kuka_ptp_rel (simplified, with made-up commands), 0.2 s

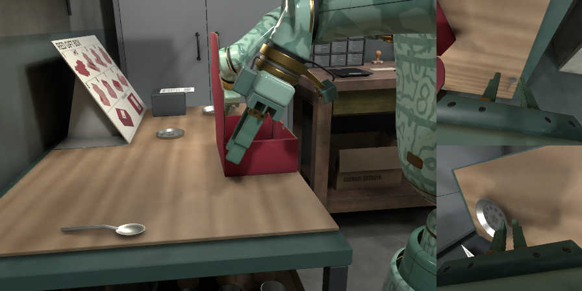R joints 114 48 -123 96 101 -108 76, 545 -413 893, 11 -59 -80, -15 79 -60, 13. L joints 112 51 -99 111 96 -84 83, 576 223 983, 48 -4 -88, 9 100 0, 35. Torso joints 262. Base. Camera 628 738 1163, -5 -95 -32, -100 7 -4

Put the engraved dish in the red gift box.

R: PTP_REL {A1 -0.65, A2 0.36, A3 0.14, A4 -0.52, A5 -0.88, A6 0.71, A7 -0.79}
L: PTP_REL {A1 -0.05, A2 -0.15, A3 -0.03, A4 -0.11, A5 -0.03, A6 -0.01, A7 0.04}
